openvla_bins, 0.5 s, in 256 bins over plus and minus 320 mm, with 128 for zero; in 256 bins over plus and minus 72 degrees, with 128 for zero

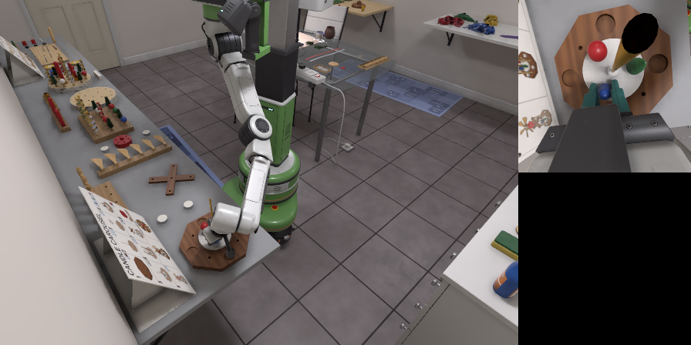R -157 234 1088, -26 46 85, 78 -41 47, 26. Base. Camera 1718, 1 -75 -66

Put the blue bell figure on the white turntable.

128 129 130 128 130 130 1 128 128 128
